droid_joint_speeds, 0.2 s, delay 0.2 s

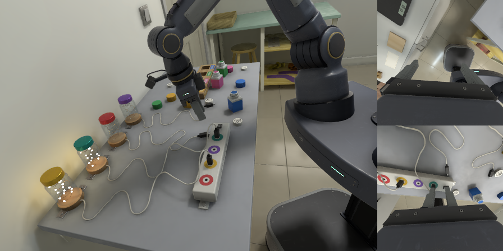R joints -14 31 -8 93 -15 74 29, 438 -185 951, -24 -1 -97, -22 -97 6, 26. L joints 7 -6 -1 104 -20 80 -5, 334 338 1073, 0 0 -100, 0 -100 0, 110. Torso joints 484. Base. Camera 542 347 1296, -9 -81 -58, -95 24 -19

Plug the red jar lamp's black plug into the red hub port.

[0.33, 0.51, 0.01, -0.50, 0.13, 0.58, -0.47, 0.77, 0.00, 0.00, 0.00, 0.00, 0.00, 0.00, 0.00, 0.00, 0.000, 0.000, 0.000, 0.00]
